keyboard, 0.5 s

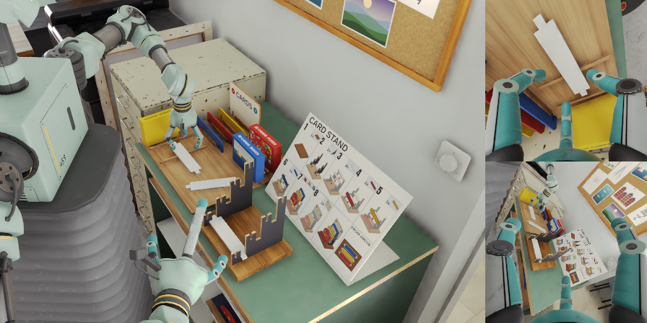R -89 651 550, 10 11 99, 96 -26 -7, 142, tips 0 -82 147, 71 41 147, -71 41 147. L -191 938 1218, -2 100 7, -83 2 -55, 72, tips 0 44 146, 38 -22 147, -38 -22 146. Base. Camera 1017, 1 64 77, 100 -1 0

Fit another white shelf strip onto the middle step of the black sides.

L> f44 s1 j1
